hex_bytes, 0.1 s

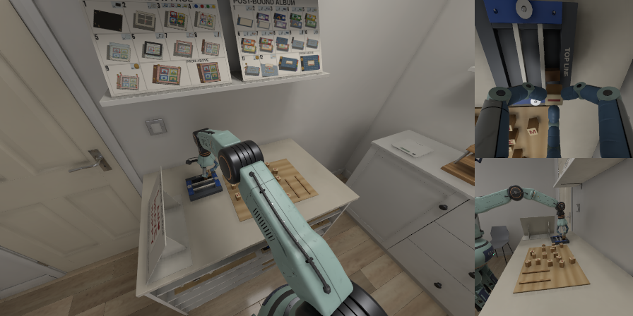R -168 652 632, -4 100 9, 13 -9 99, 25, tips 0 -20 132, 18 10 132, -17 10 132. Base. Camera 722, 0 65 76, 100 0 0

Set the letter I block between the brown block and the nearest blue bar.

7F87FF81F7F17F57F1ED5800800800800800800800800800800800800
